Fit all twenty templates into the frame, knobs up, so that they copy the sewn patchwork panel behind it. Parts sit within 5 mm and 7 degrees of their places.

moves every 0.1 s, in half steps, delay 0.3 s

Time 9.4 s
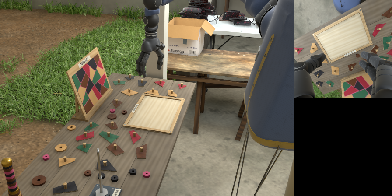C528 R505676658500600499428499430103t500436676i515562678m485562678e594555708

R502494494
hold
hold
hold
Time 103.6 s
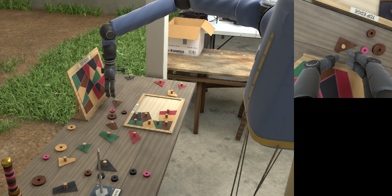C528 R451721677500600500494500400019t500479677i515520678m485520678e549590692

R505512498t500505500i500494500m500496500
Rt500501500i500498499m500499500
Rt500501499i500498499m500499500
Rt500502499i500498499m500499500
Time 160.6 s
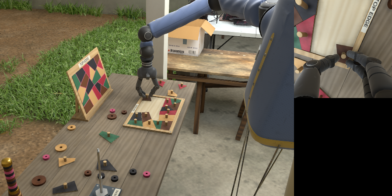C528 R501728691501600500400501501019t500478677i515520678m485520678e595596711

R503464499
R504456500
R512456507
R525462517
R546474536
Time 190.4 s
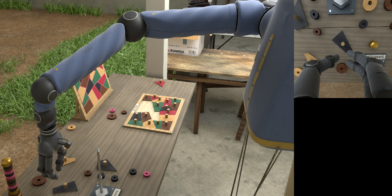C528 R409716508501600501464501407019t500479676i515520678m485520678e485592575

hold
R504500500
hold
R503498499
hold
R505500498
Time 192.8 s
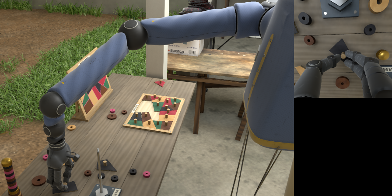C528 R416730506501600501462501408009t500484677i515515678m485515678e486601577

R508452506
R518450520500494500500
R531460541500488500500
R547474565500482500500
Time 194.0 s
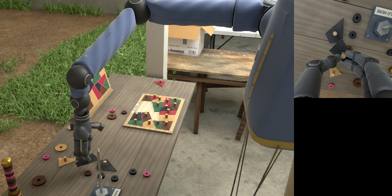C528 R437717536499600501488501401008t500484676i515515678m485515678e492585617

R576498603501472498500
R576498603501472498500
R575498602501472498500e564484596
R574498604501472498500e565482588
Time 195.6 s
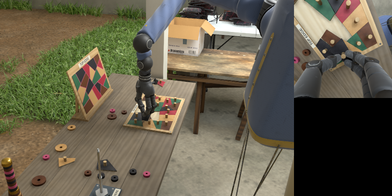C528 R498717624499600500565500424008t500484676i515515678m485515678e555573696

R514526519502494501500
R506528502
R503518499
hold
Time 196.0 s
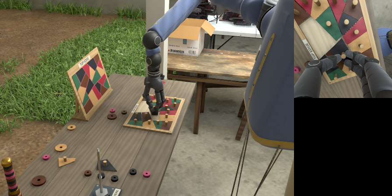C528 R508720638499600500574500433008t500484676i515515678m485515678e574581705

R503500499
hold
hold
hold
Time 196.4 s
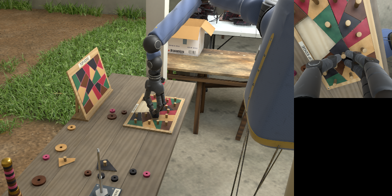C528 R509724639499600500575501434008t500484676i515515678m485515678e574583705

hold
R500496496
hold
R500496496
R501496498
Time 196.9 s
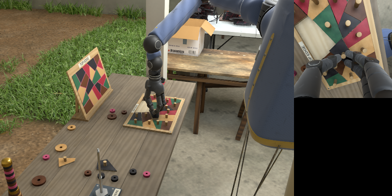C528 R509725639499600500575501434008t500484676i515515678m485515678e574583705

R501496498
hold
R502498496498500495500
R502498494496502490500
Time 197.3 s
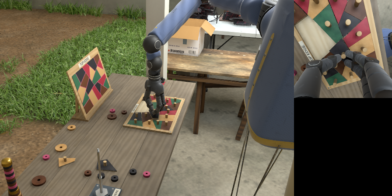C528 R509724639499600500575501434008t500484676i515515678m485515678e574583705

R500498494495502487500
R500500496495502487500
R500502500497500492500
R503504499
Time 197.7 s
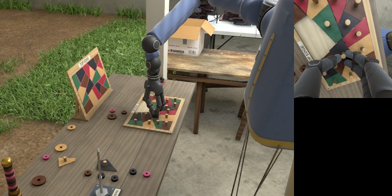C528 R509724639503600499574497433008t500484676i515515678m485515678e572583704

R500504500
R495502502
R495500502501500503500
R501500498503500508500
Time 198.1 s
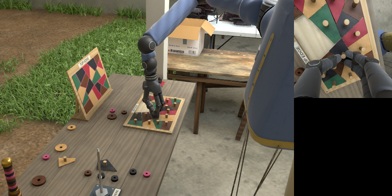C528 R509726638509600496574491433008t500484676i515515678m485515678e570584703

R504502495504500510500
R506502496506500511500
R506502496505500509500
R507504494503500508500t500501500i500498500
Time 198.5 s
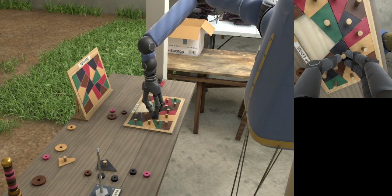C528 R508727639507600497574493433008t500484676i515515678m485515678e570584703

Ri500499500
R502500494t500499500i500501500
R500500494500502500500t500498500i500502500m500502500
Rt500497500i500503500m500504500
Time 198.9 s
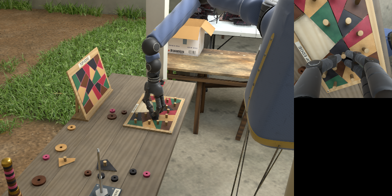C528 R508728639500600500574500433008t500484676i515515678m485515678e572585704

R502498496t500497500i500504500m500504500
Rt500497500i500503500m500504500
hold
Rt500498500
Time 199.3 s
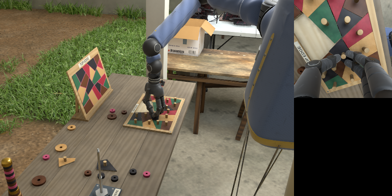C528 R509728638499600500574501432012t500482676i515517678m485516678e572586704

hold
R501490498
R501480498
R503466499
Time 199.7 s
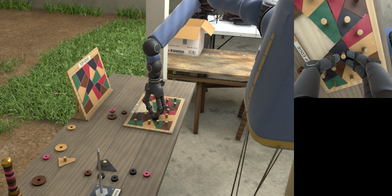C528 R509728638499600500574501432018t500479676i515520678m485520678e572586704

R503456499
R503454514500506500500
R502460531500512500500
R505474561501520498500
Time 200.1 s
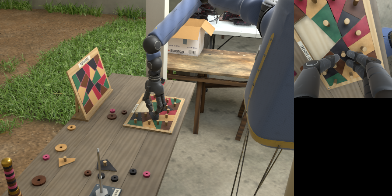C528 R509724638499600500574501432019t500478676i515520678m485520678e574584705

R505486587500528500500e563494520
R506494611500536500500
R508496622500540500500
R508498627502542501500
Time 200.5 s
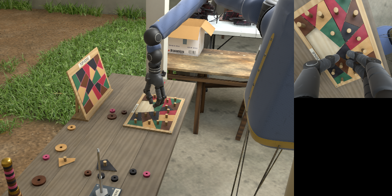C528 R509717648500600500566500425019t500479676i515520678m485520678e581582708

R508498627502542501500e562502513
R508496627502542501500
R506494626502542501500
R509496625503540499500
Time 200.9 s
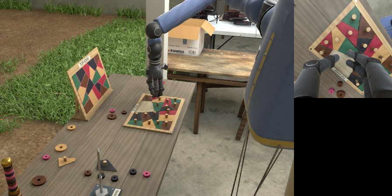C528 R510717674499600500542500409019t500478676i515520678m485520678e597582712

R508496627503540499500
R506496626502542501500
R506496626502542501500e506500500
R507496624502540501500e494494500
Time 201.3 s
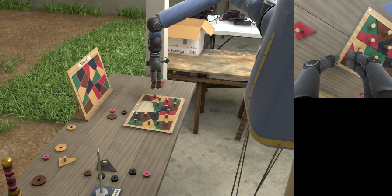C528 R512717701500600500513500401019t500478676i515520678m485520678e607583714

R505494619504540502500
R505494602504534502500
R506496580503526499500
R505494552503518499500
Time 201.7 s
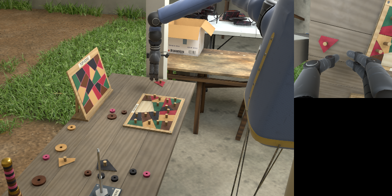C528 R513717728500600499483499401019t500478676i515520678m485520678e610583714

R503496525
R501496507502502501500
hold
hold
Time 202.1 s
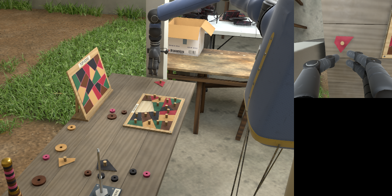C528 R514717743500600500466500406019t500478676i515520678m485520678e608584714

R512506492
R524518490
R533534488
R537542485500498500500
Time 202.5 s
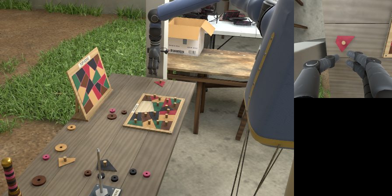C528 R514717744500600500466500406019t500478676i515520678m485520678e608584714

R530542486
R516534492t500504500i500495500m500496500
R507524494i500494500
R503512497t500505500m500496500
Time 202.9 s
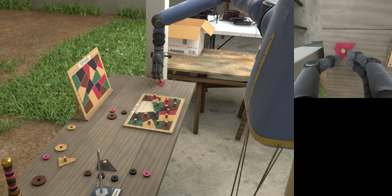C528 R520725742501600501467501406019t500478676i515520678m485520678e611586714

Rt500501500i500499499m500499500
Rt500502500i500498499m500499500
Rm500499500
hold
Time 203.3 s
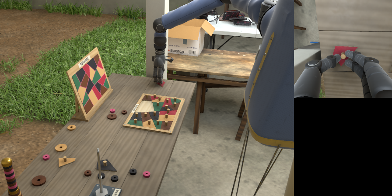C528 R521730741501600500467501406010t500483676i515515678m485516678e611588714

Ri500498500
Rm500499500
hold
R502486496t500502499i500498499
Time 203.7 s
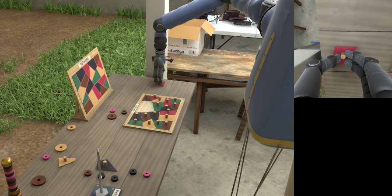C528 R521730741500600500467501406009t500484677i515515678m485515678e611588714

R502476496m500499500
R502462496e502490501
R501454492500498500500e501486503
R494450478500494500500i500497500
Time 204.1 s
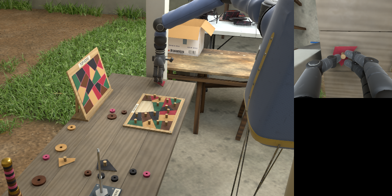C528 R521729741500600501467501406008t500484676i515514678m485515678e612588714

R488454460500488500500
R480468433500478500500
R472482411500470500500
R463492391501466498500
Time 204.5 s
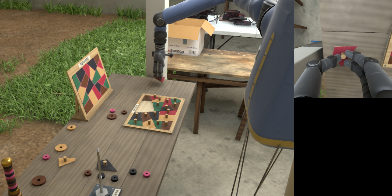C528 R520720738500600501469501405007t500484676i515514678m485514678e615585714

R460496382501464498500e452494495
R460496377498462499500e447492493
R462496378498460499500e448492496
R462496378498460499500e442494493
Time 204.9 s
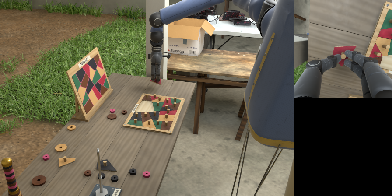C528 R514717720500600502491502400007t500484676i515514679m485514678e612584714

R462496378498462499500e437496491
R460496377499462502500e429496484
R459498379499462502500e425494482
R463498381498462499500
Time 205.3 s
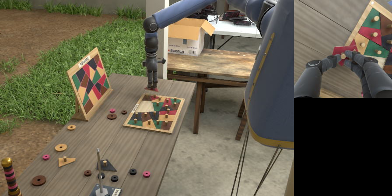C528 R505717694500600501519501402007t500484676i515514679m485514678e601582713

R463496385498462499500
R469500398500468500500
R474506418500474500500e437498478
R484518446498482499500
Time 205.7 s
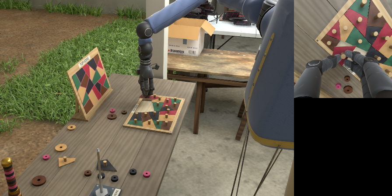C528 R497717669500600501546501411007t500484676i515514679m485514678e586581709

R491526470497490501500
R500528489
R502520496
hold
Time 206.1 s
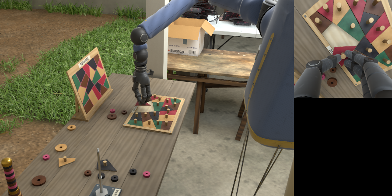C528 R492721654500600501560501420007t500484676i515514679m485514678e572581704

R502500496
hold
hold
hold
